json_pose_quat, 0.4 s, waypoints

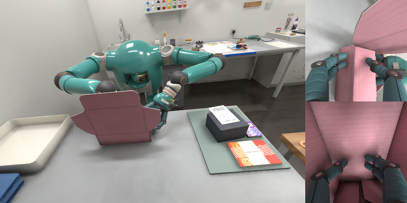R 569 -19 821, -3 20 -98, -100 2 4, 40, tips 0 -29 145, 12 28 147, -12 28 147. L 598 79 878, 45 -64 -62, -3 -71 70, 45, tips 0 32 146, 12 -29 147, -12 -31 146. Base. Camera 1044 119 1293, -83 -2 -56, 4 99 -9
{"right": {"position": [0.569, -0.019, 0.821], "rotation": [0.059, -0.693, 0.713, 0.085], "gripper": 0.040, "thumb": [0.000, -0.029, 0.145], "index": [0.012, 0.028, 0.147], "middle": [-0.012, 0.028, 0.147]}, "left": {"position": [0.598, 0.079, 0.878], "rotation": [0.374, 0.898, 0.077, 0.221], "gripper": 0.045, "thumb": [0.000, 0.032, 0.146], "index": [0.012, -0.029, 0.147], "middle": [-0.012, -0.031, 0.146]}, "base": [0.000, 0.000, 0.000]}

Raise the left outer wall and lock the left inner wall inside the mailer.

{"right": {"position": [0.569, -0.020, 0.806], "rotation": [0.058, -0.694, 0.713, 0.084], "gripper": 0.043, "thumb": [0.000, -0.031, 0.146], "index": [0.012, 0.033, 0.149]}, "left": {"position": [0.601, 0.068, 0.866], "rotation": [0.241, 0.935, 0.051, 0.256], "gripper": 0.035, "thumb": [0.000, 0.026, 0.144], "index": [0.012, -0.026, 0.146], "middle": [-0.012, -0.027, 0.146]}}
